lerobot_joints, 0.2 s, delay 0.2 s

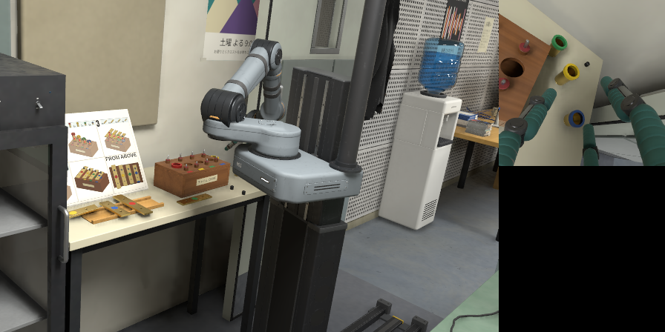R joints 33 114 54 101 89 48 -71, -139 -524 156, -2 -78 -62, -1 -62 78, 70. Torso joints 795. Base. Camera 944 1162 690, -54 -79 -30, -84 53 12
{"j1.pos": 33.2, "j2.pos": 114.3, "j3.pos": 53.6, "j4.pos": 100.9, "j5.pos": 88.7, "j6.pos": 48.3, "j7.pos": -70.6, "grip.pos": 55, "t1.pos": 795.2, "forward.pos": 0.0, "left.pos": 0.0, "turn_left.pos": 0.0}

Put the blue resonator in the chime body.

{"j1.pos": 38.8, "j2.pos": 111.6, "j3.pos": 67.7, "j4.pos": 88.6, "j5.pos": 92.1, "j6.pos": 49.8, "j7.pos": -74.3, "grip.pos": 55, "t1.pos": 795.3, "forward.pos": 0.0, "left.pos": 0.1, "turn_left.pos": 0.0}
